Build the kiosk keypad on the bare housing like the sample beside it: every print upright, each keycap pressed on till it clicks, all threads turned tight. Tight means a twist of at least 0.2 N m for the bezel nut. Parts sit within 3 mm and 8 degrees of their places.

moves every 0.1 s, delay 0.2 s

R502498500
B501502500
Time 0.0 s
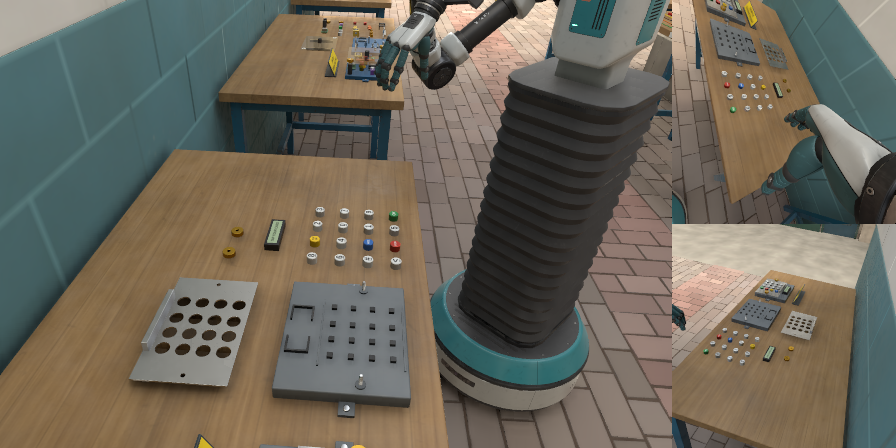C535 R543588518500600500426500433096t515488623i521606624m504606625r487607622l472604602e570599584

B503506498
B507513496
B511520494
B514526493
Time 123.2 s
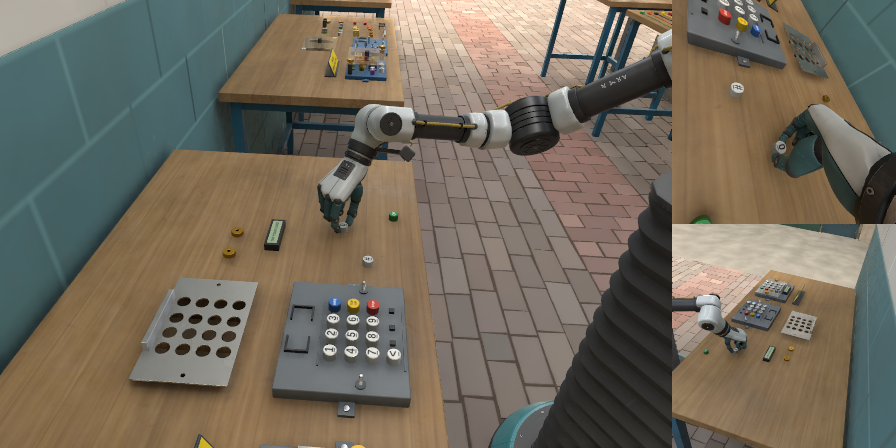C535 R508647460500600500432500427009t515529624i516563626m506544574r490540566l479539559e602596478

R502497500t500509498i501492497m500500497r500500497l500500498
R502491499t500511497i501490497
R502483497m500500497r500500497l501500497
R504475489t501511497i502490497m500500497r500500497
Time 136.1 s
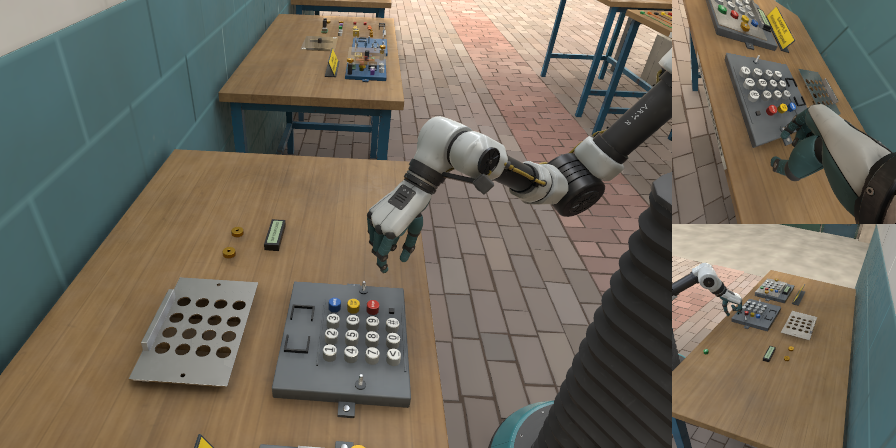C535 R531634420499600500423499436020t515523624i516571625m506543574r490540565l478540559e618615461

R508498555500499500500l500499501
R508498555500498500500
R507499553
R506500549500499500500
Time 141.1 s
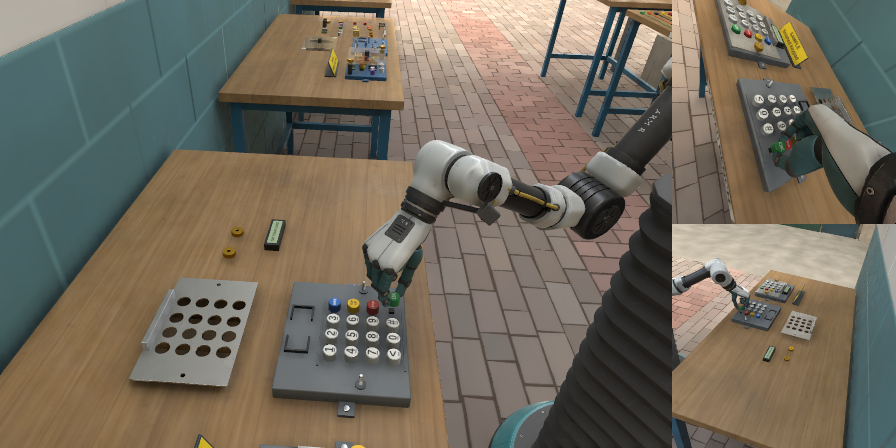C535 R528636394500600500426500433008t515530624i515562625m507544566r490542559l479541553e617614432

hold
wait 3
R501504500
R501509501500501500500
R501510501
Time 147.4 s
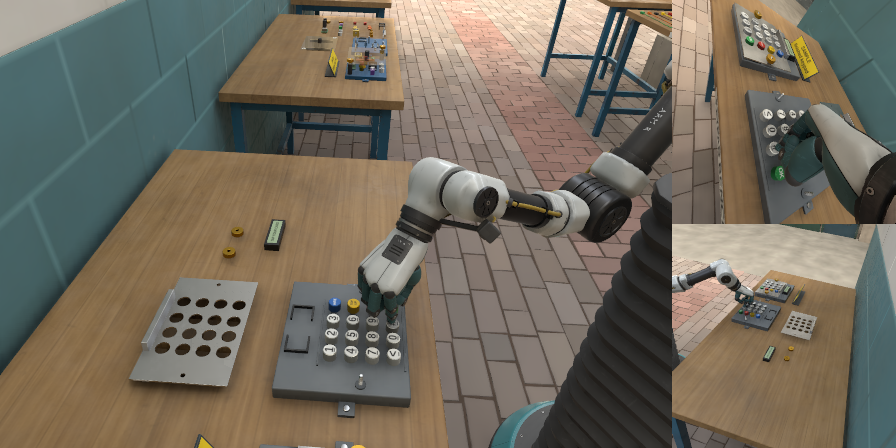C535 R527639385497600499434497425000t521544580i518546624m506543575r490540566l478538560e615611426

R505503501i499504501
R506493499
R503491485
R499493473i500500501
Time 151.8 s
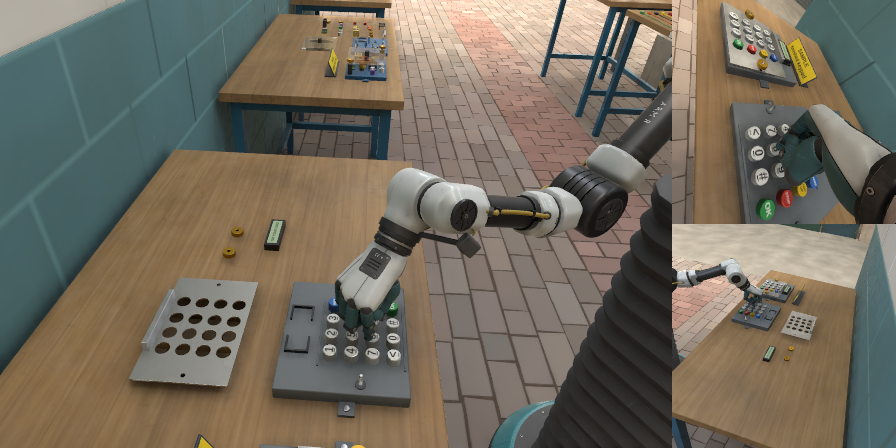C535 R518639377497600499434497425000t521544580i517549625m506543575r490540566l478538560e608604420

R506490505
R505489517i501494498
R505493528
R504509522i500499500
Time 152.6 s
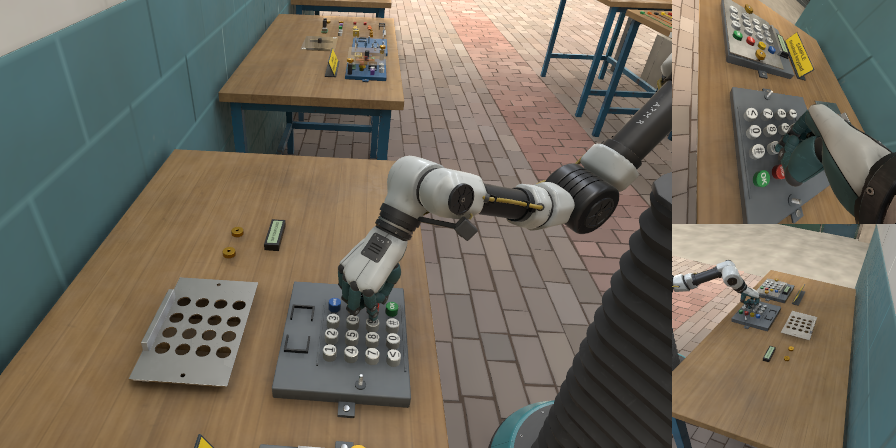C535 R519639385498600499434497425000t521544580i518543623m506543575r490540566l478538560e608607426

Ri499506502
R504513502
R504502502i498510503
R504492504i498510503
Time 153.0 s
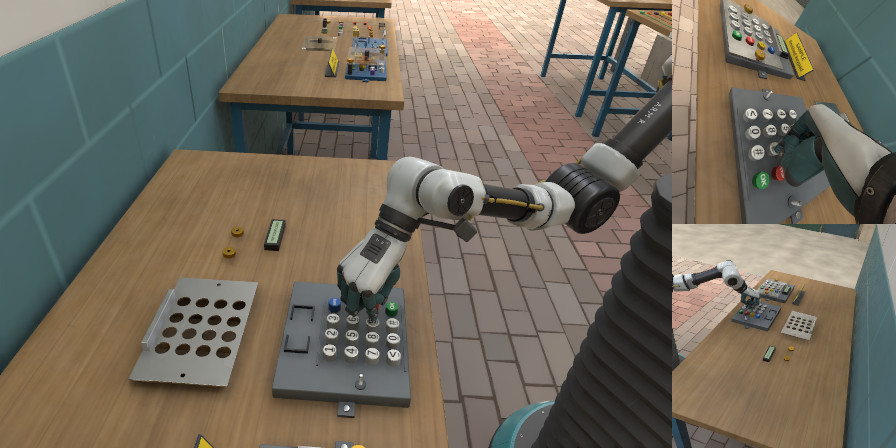C535 R519639385498600499434498425000t521543581i518542623m506543575r490540566l478538560e608607427

R503490518i498509503
R503493530i499504501
R504509525i500499500
R503519510
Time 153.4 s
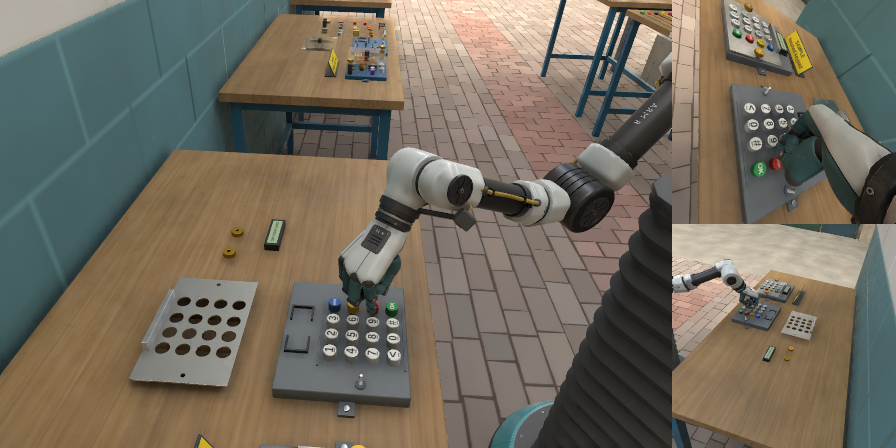C535 R520637393500600500434500425000t521544580i517550625m506543575r490540566l478538560e608609432

R502517500
hold
hold
R504503502i500503501
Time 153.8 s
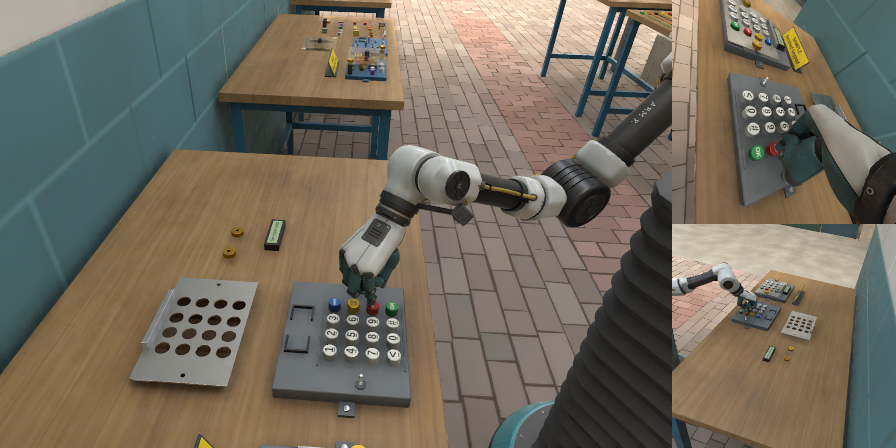C535 R519639394497600499434497425000t521544580i517546624m506543575r490540566l478538560e609609434

R502493502
R487491502
R474494501
R480508500i500499500
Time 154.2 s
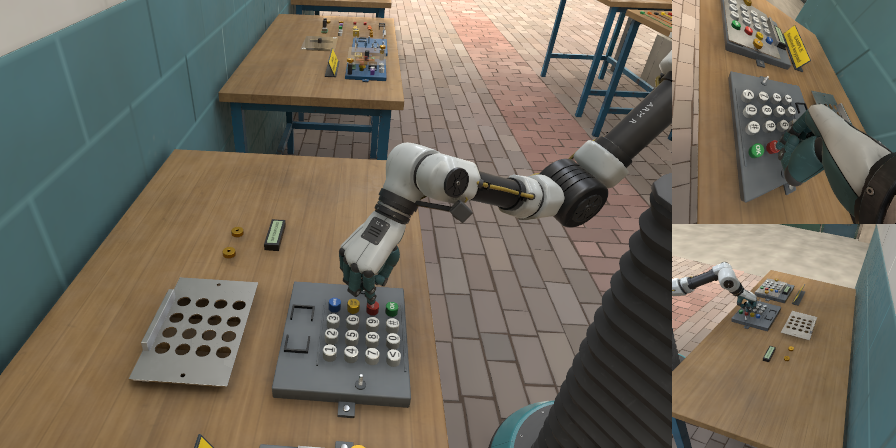C535 R517637396500600500434500425000t521544580i517549625m506543575r490540566l478538560e606608434

R493519499
R502517500
Ri499503501
hold
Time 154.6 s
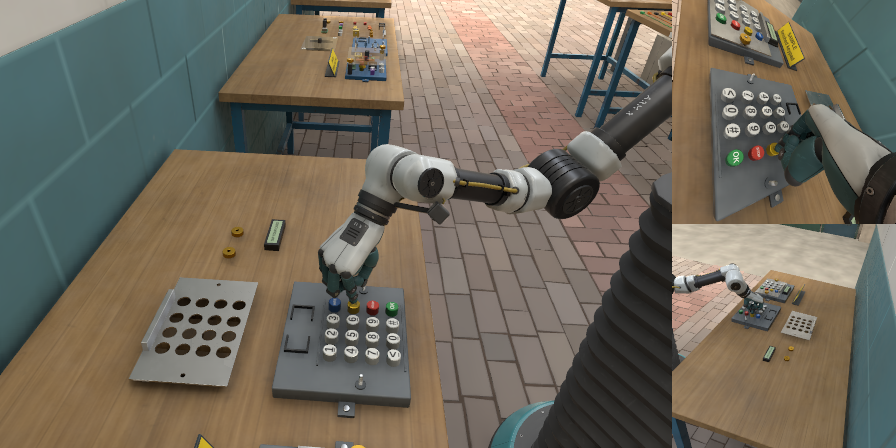C535 R511639395498600499434498425000t521544580i518543623m506543575r490540566l478538560e602603433

Ri499503501
R504513502i499506502
R504502502t500501500i498507502
R504492499i498508503
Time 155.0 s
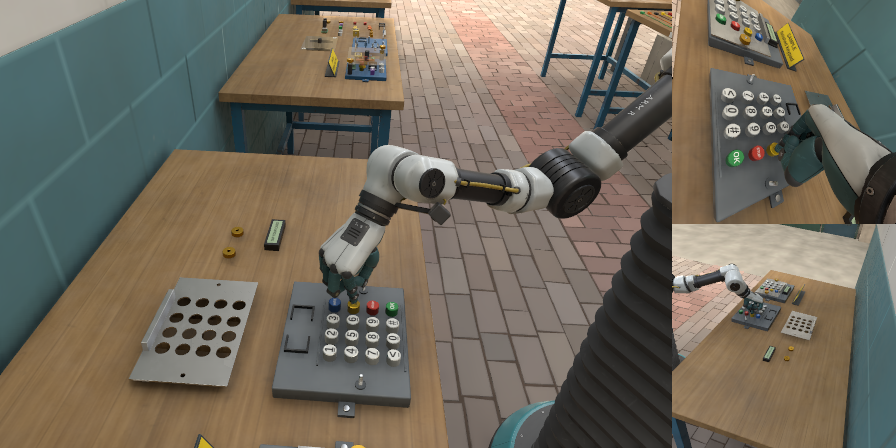C535 R511639395498600499434498425000t521543580i518543623m506543575r490540566l478538560e602604433

R501490482i499505502
R499493466
R501508472i500499500
R502519489i500498500
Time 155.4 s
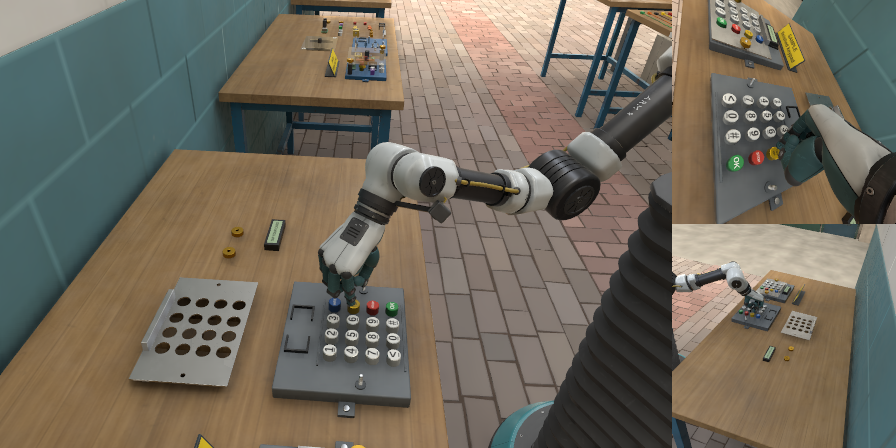C535 R511637389500600500434500425000t521544580i517550625m506543575r490540566l478538560e602602428

R502517500
hold
hold
hold
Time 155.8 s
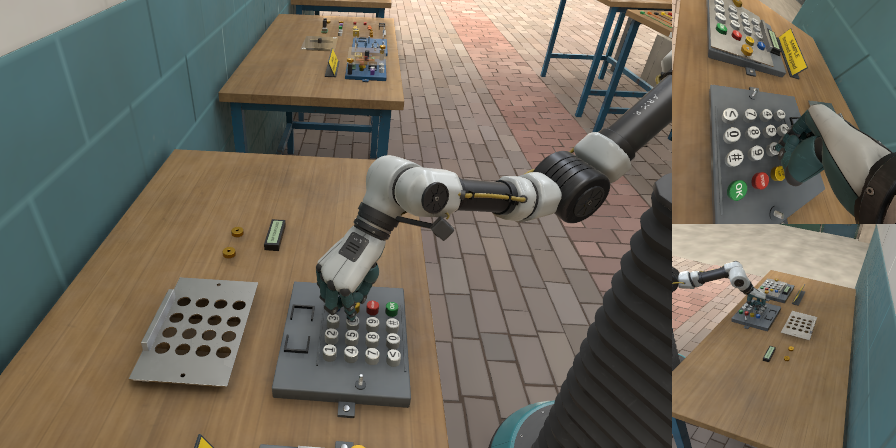C535 R511639385498600499434497425000t521544580i518545624m506543575r490540566l478538560e601601426

R505503502
R505492499
R503490485i499503501
R500493473i500502501
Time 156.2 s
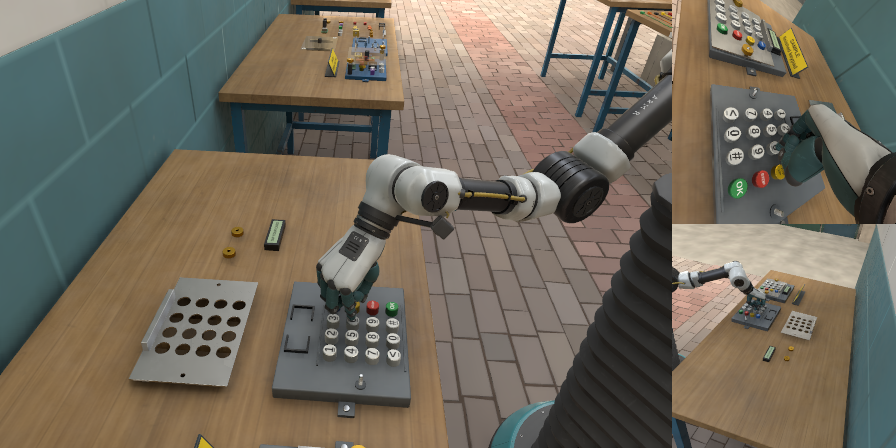C535 R511638386500600500434500425000t521544580i517547624m506543575r490540566l478538560e602601425

R501509478i500501500
R501519491
R502517500i500499500
Ri500501501
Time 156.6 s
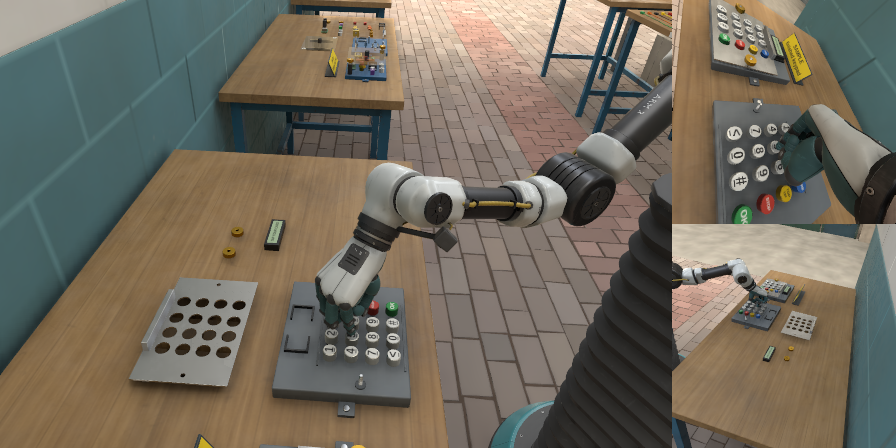C535 R510639377498600499434498425000t521544580i518545623m506543575r490540566l478538560e601598420

hold
Ri499505502
R505513502i499505502
R505503502
R505492500i499506502
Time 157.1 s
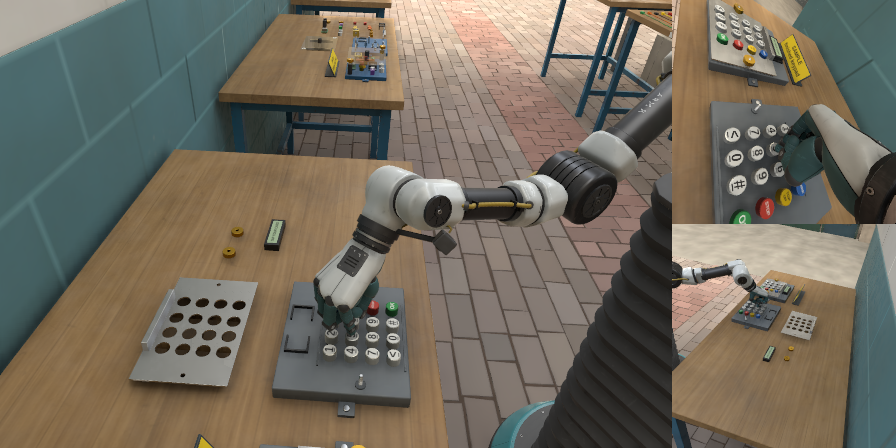C535 R510639377498600499434498425000t521544580i518543623m506543575r490540566l478538560e601598420

R502490486i499506502
R499494473i499503501
R500508477i500499500
R502519491
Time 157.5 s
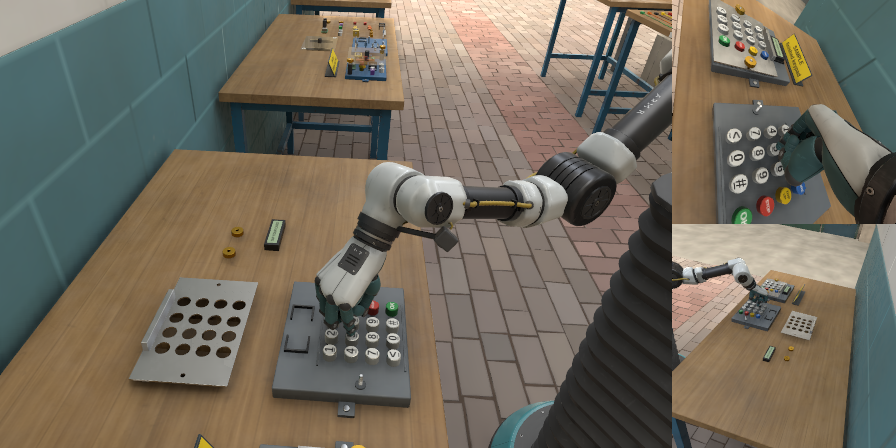C535 R511637374500600500434500425000t521544580i517550625m506543575r490540566l478538560e600595416

R503517500
R505517503
hold
hold
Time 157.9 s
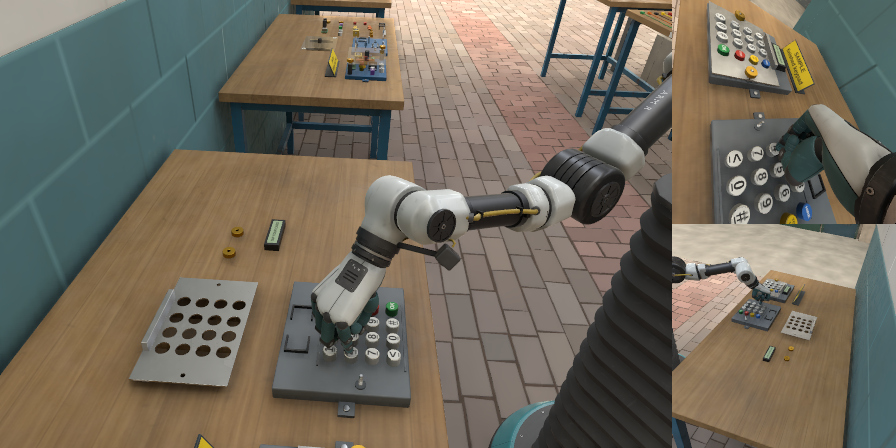C535 R510639369497600499434497425000t521544580i517546624m506543575r490540566l478538560e600593414

R505503502
R503493503
R490491502i500502501
R476492502
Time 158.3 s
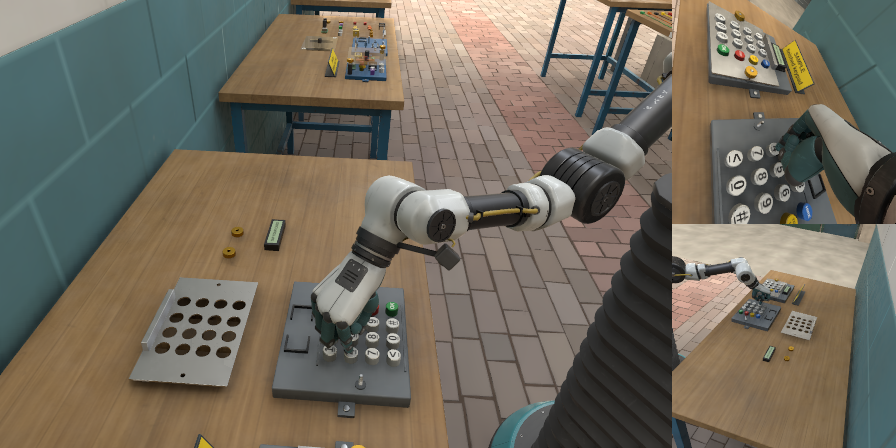C535 R510638370499600499434499425000t521544580i517548625m506543575r490540566l478538560e600594414

R479505502i500499500
R492518502
R501518501
R505516503
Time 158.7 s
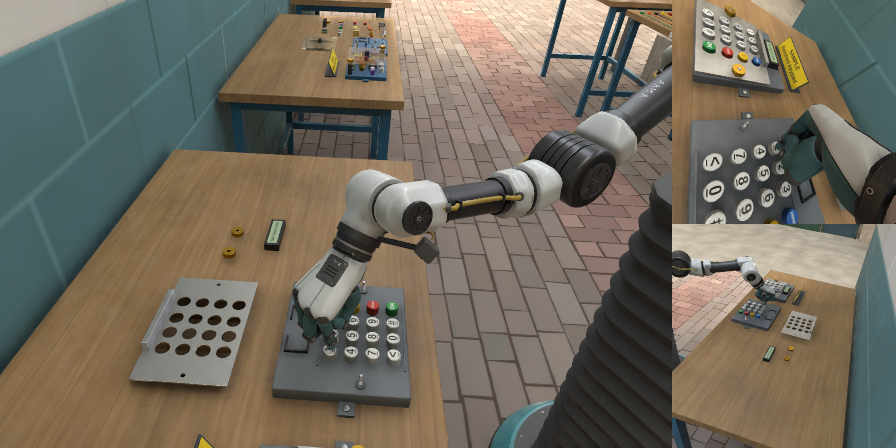C535 R502638370499600499434499425000t521544580i518547624m506543575r490540566l478538560e592582413

hold
hold
R505503503i499505502
R506492506i499506502
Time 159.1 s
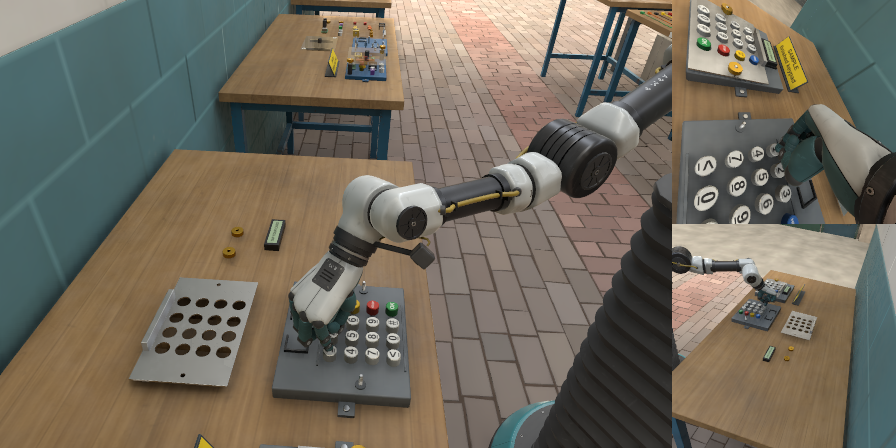C535 R502639369498600499434498425000t521544580i518543623m506543575r490540566l478538560e592581413

R505490517i499506502
R504494527i500503501
R505509522i500501500
R504519509i500498499
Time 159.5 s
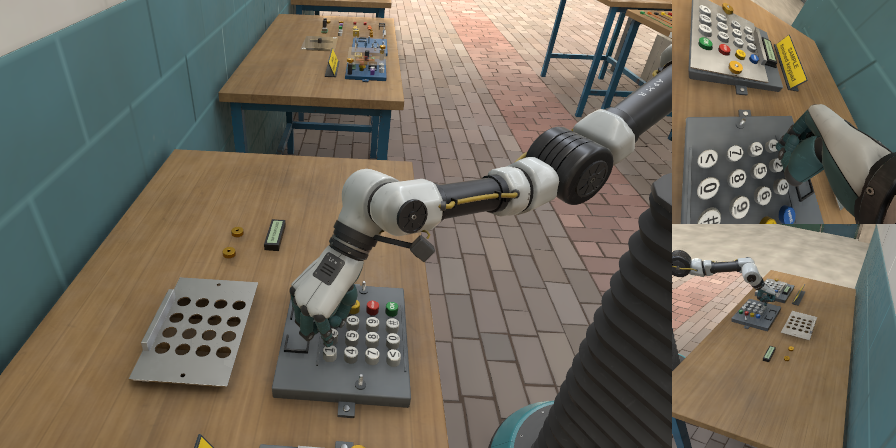C535 R502637374500600500434500425000t521544580i517549625m506543575r490540566l478538560e594588417

R503517501
hold
R505516502
hold
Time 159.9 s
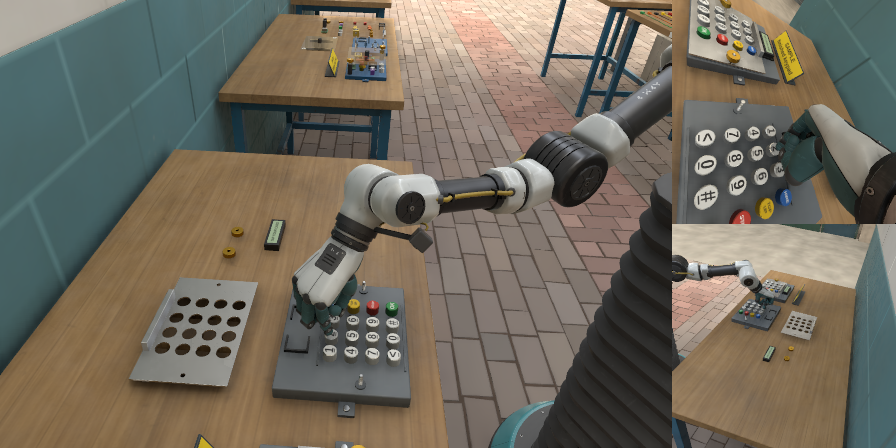C535 R502639378497600499434497425000t521544580i517546624m506543575r490540566l478538560e593588419

R506514503
R506503503
R506493505
R505491517
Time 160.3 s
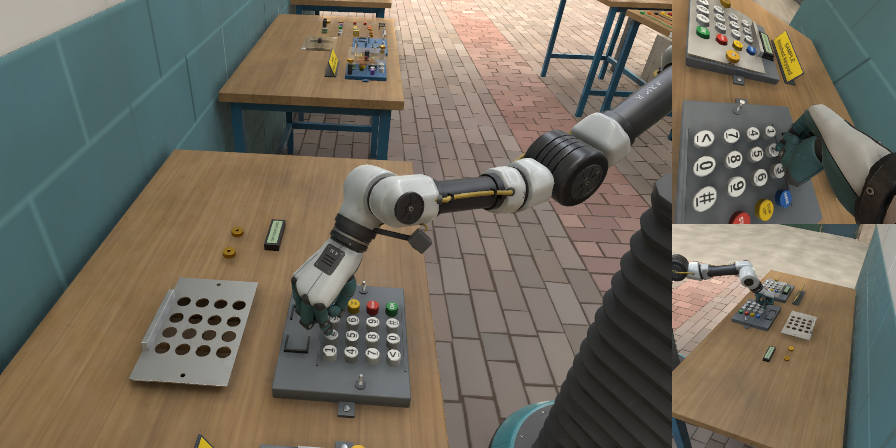C535 R502639378498600499434498425000t521544580i517547624m506543575r490540566l478538560e594589419

R504494527i500498500
R505509522
R503519508i500499500
R502517500
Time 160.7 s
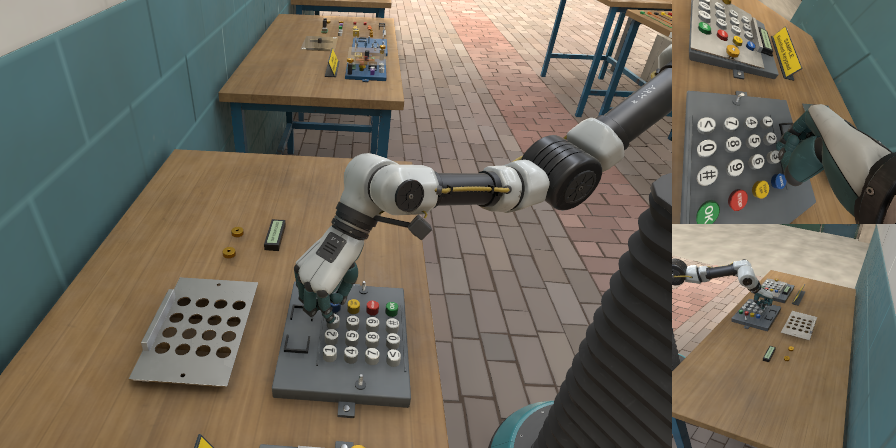C535 R503638386499600500434500425000t521544580i517547624m506543575r490540566l478538560e595594424

Ri500503501
Ri499505502
Ri499504502
R505513501
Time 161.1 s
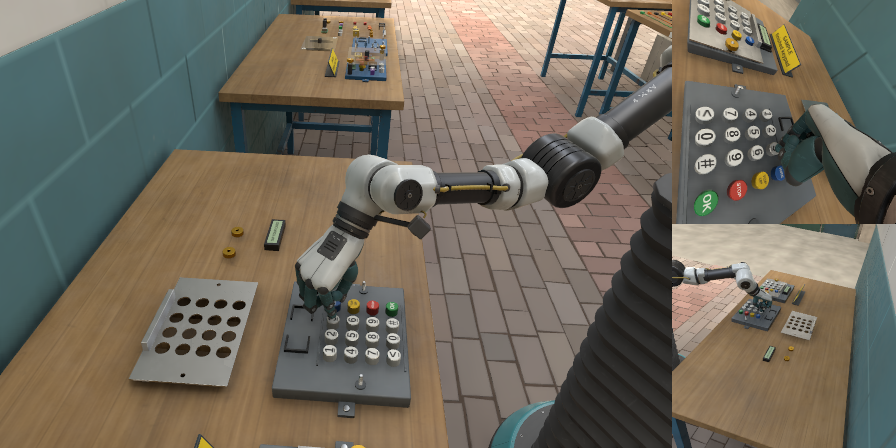C535 R503639386498600499434497425000t521544580i518544623m506543575r490540566l478538560e595593424

R505503501i499506502
R505492504i499505502
R504490518i499505502
R504493531
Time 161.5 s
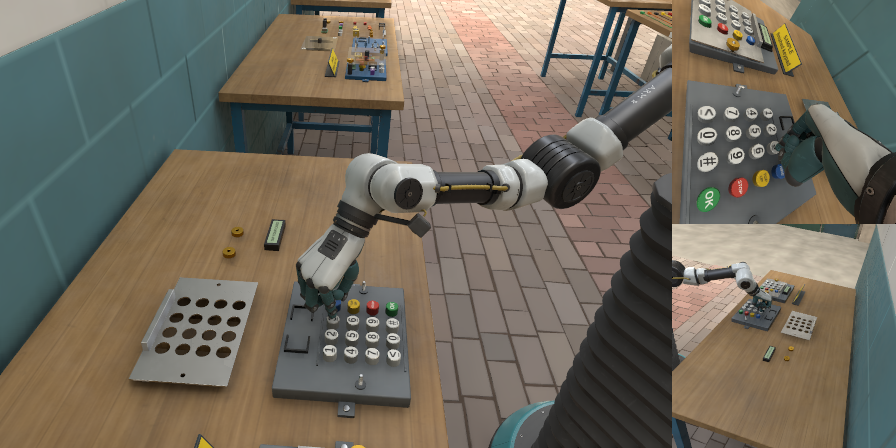C535 R504638387500600500434500425000t521544580i517547624m506543575r490540566l478538560e595594425

R505509526i500499500
R503519510
R502517500
hold
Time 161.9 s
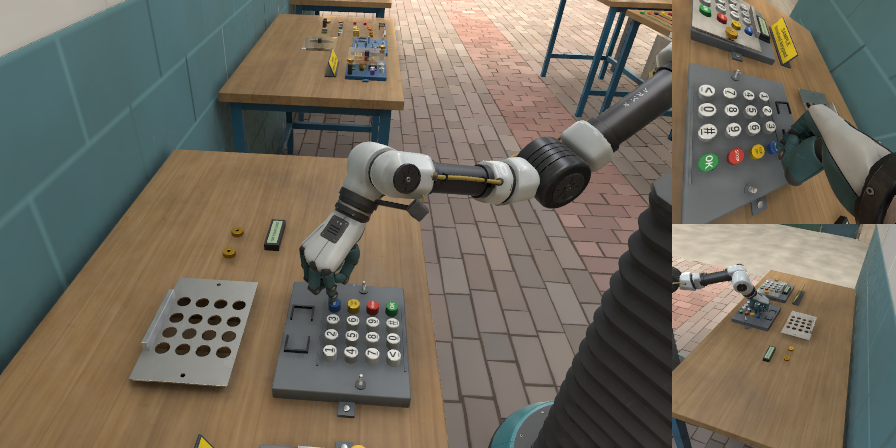C535 R503638396498600499434498425000t521544580i517547624m506543575r490540566l478538560e596597431

hold
R505516502
R505514502
R505508502i499503501
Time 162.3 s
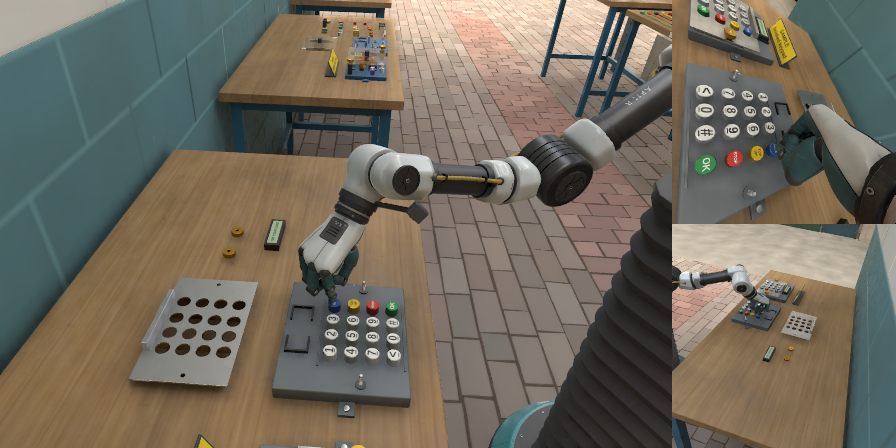C535 R503639395497600498434497425000t521544580i518545624m506543575r490540566l478538560e596596431

R505499502i499504501
R504484501
R502469500
R501461499
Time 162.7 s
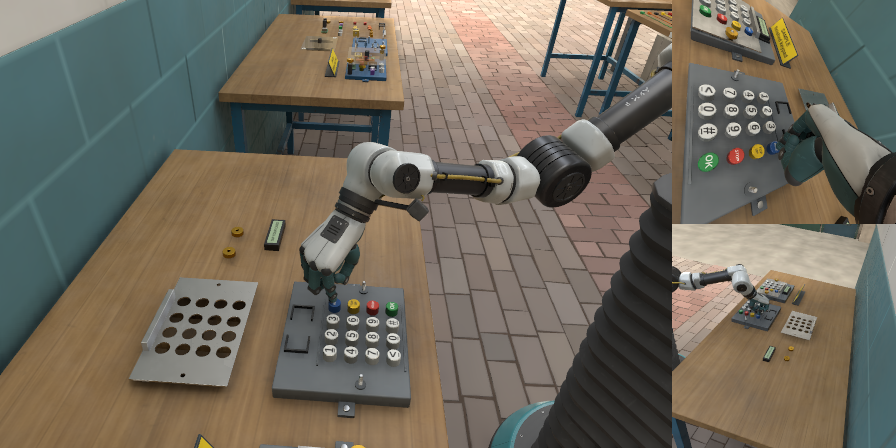C535 R504637396500600500434500425000t521544580i517549625m506543575r490540566l478538560e596597432

R503467499i500499500
R502481499
R501492499i500498500
hold
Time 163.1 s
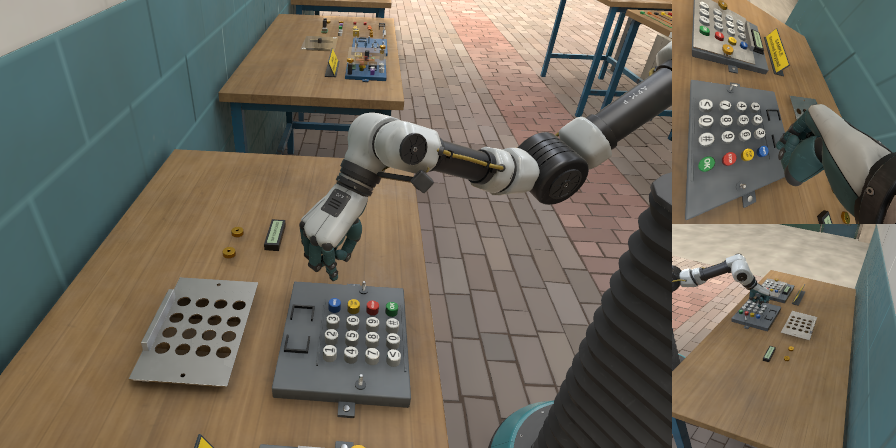C535 R504625396499600500434499425000t521544580i517549625m506543575r490540566l478538560e594595431

hold
hold
B503502499
B508504498
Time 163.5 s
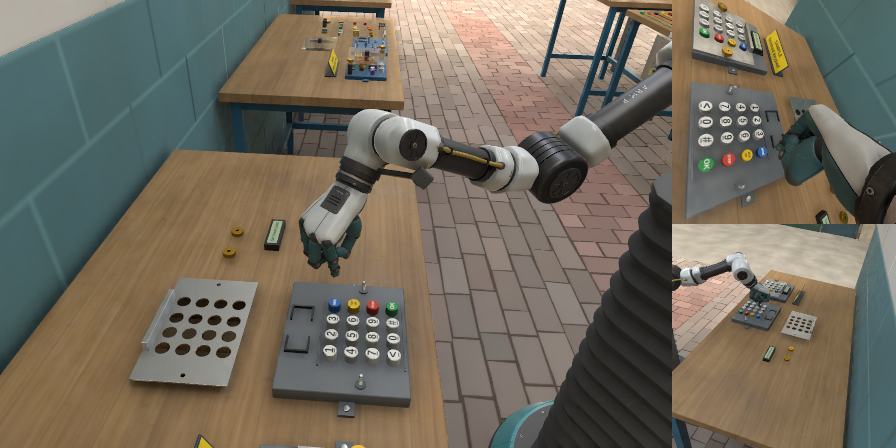C535 R504625396500600500434500425000t521544580i517546624m506543575r490540566l478538560e594595431

B514507497
B520510496
B526513494
B531515493
